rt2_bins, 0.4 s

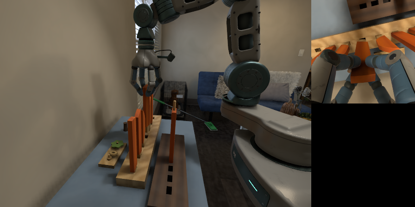R 467 -207 245, 0 0 -100, 87 49 0, 18, tips 0 -19 156, 19 0 157, 0 18 157, -18 0 156. Base. Camera 374 371 405, 9 -94 -34, -100 -10 1

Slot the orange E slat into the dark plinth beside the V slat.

0 121 134 137 128 128 70 249 128 128 128 128 128 128 128 128 128 128 128 128 128 128 128
